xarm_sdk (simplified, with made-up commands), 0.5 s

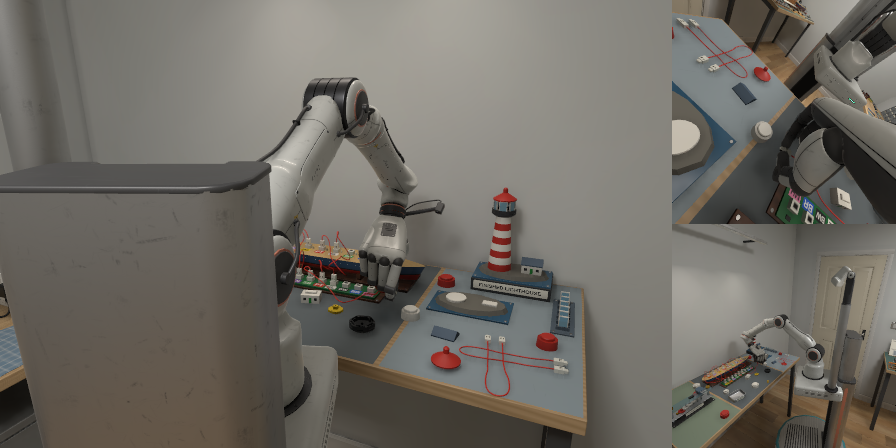R 553 -197 33, 0 5 -100, -99 15 1, 0, tips 24 52 154, 26 80 156, 9 64 89, -14 61 80, -31 59 73. Base. Camera -491 -192 534, 95 11 -29, 11 -99 -2
arm.set_servo_cartesian([553.3, -197.5, 33.0, 179.6, 3.1, -98.9])
arm.set_gripper_position(0)
arm.move_thumb(24.3, 51.6, 154.4)
arm.move_index(26.0, 79.8, 155.9)
arm.move_middle(8.9, 63.7, 88.6)
arm.move_ring(-14.1, 61.4, 79.6)
arm.move_little(-31.0, 59.1, 72.6)
base.move(0.0, 0.0, 0.0)

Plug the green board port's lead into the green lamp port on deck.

arm.set_servo_cartesian([563.6, -205.1, 4.9, 180.4, 3.0, -99.4])
arm.move_thumb(25.5, 60.2, 150.5)
arm.move_index(27.3, 72.3, 152.6)
arm.move_middle(8.9, 64.0, 89.5)
arm.move_ring(-14.3, 61.8, 79.2)
arm.move_little(-30.5, 59.0, 72.7)
base.move(0.1, 0.0, 0.0)
